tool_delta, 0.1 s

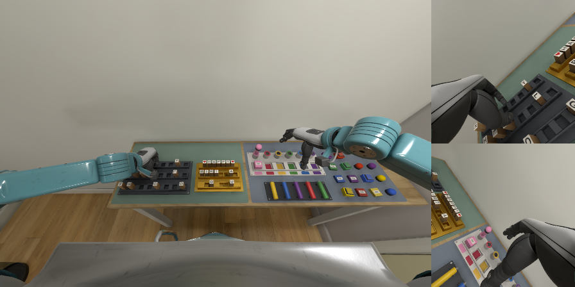R 272 423 283, 0 100 0, -29 0 96, 96, tips 15 -12 123, 21 106 124, 4 106 125. L -244 525 280, 0 100 0, 1 0 -100, 11, tips 15 -29 124, 15 -66 125, 6 -43 73. Base. Head 0 53. Camera 624, 0 80 61, 100 0 0

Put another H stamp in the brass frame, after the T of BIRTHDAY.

R500500500 L444500502500500500501t500500500i500500500m500500501
